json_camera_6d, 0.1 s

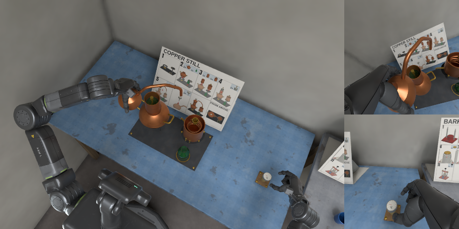R 455 283 1183, -43 1 90, 67 -67 32, 34, tips 15 13 124, 15 81 125, 7 43 74, -10 40 66, -22 39 59. L -159 -60 1098, 16 56 81, -34 80 -49, 84, tips 14 8 124, 21 -92 125, 5 -91 125, -13 -89 122, -27 -89 109. Base. Camera 1294, 0 -43 -90
{"right": {"position": [0.455, 0.283, 1.183], "rotation": [-0.610, -0.739, -0.284, 0.665, -0.673, 0.323], "gripper": 0.034, "thumb": [0.015, 0.013, 0.124], "index": [0.015, 0.081, 0.125], "middle": [0.007, 0.043, 0.074], "ring": [-0.010, 0.040, 0.066], "little": [-0.022, 0.039, 0.059]}, "left": {"position": [-0.159, -0.060, 1.098], "rotation": [0.928, 0.193, -0.318, -0.336, 0.804, -0.491], "gripper": 0.084, "thumb": [0.014, 0.008, 0.124], "index": [0.021, -0.092, 0.125], "middle": [0.005, -0.091, 0.125], "ring": [-0.013, -0.089, 0.122], "little": [-0.027, -0.089, 0.109]}, "base": [0.000, 0.000, 0.000]}

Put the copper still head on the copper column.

{"right": {"position": [0.455, 0.283, 1.183], "rotation": [-0.610, -0.740, -0.285, 0.665, -0.673, 0.323], "gripper": 0.034, "thumb": [0.015, 0.013, 0.124], "index": [0.015, 0.081, 0.126], "middle": [0.007, 0.043, 0.073], "ring": [-0.010, 0.040, 0.065], "little": [-0.021, 0.039, 0.059]}, "left": {"position": [-0.147, -0.066, 1.094], "rotation": [0.891, 0.283, -0.356, -0.432, 0.771, -0.468], "gripper": 0.069, "thumb": [0.014, -0.032, 0.126], "index": [0.019, -0.068, 0.124], "middle": [0.006, -0.077, 0.123], "ring": [-0.012, -0.084, 0.122], "little": [-0.027, -0.089, 0.109]}, "base": [0.000, 0.000, 0.000]}
